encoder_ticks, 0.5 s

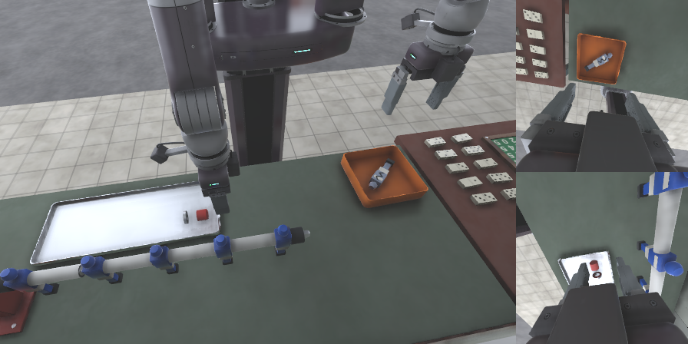R joints -4 21 55 80 0 24 -87, 427 -165 940, 1 0 -100, 100 1 1, 52. L joints 15 11 21 124 0 24 -15, 339 262 1053, 0 0 -100, 0 -100 0, 94. Torso joints 815. Base. Camera 733 -126 1390, -62 9 -78, 16 99 -2
2006,2285,2670,2953,2053,2324,1053,52,2217,2176,2291,3454,2051,2316,1876,94,815,0,0,2048

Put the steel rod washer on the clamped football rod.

2178,2371,2723,2930,2042,2211,886,52,2217,2176,2292,3453,2050,2316,1878,94,815,0,0,2048
